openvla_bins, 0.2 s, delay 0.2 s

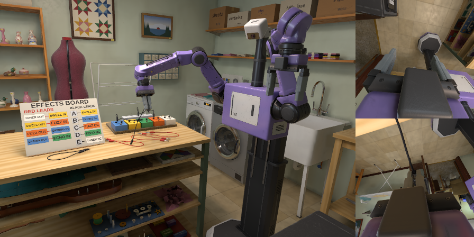R -166 -61 1312, 20 96 -18, 87 -10 47, 11. L 338 -77 749, -3 96 26, -51 -24 82, 94. Base. Camera 1413, 3 -96 -26

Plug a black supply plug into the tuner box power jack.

133 138 121 126 128 127 0 128 128 128 128 128 128 255 128 128 128
